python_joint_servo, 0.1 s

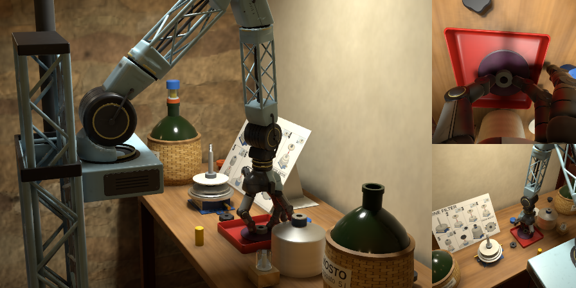R joints 2 39 4 135 -24 7 20, 503 15 40, 0 0 -100, 100 8 0, 32, tips 0 -30 175, 30 95 176, 0 26 178, -30 95 176. Torso joints 491. Camera -205 -1573 774, 32 91 -27, 94 -34 0
arm.servo_j([0.038, 0.686, 0.077, 2.348, -0.413, 0.116, 0.348])
arm.gripper.move(0.032)
arm.move_thumb(0.000, -0.030, 0.175)
arm.move_index(0.030, 0.095, 0.176)
arm.move_middle(0.000, 0.026, 0.178)
arm.move_ring(-0.030, 0.095, 0.176)
torso.move(0.491)

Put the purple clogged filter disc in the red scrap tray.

arm.servo_j([0.035, 0.688, 0.076, 2.348, -0.413, 0.114, 0.348])
arm.gripper.move(0.039)
arm.move_thumb(0.000, -0.034, 0.175)
arm.move_middle(0.000, 0.030, 0.177)
arm.move_ring(-0.030, 0.095, 0.177)
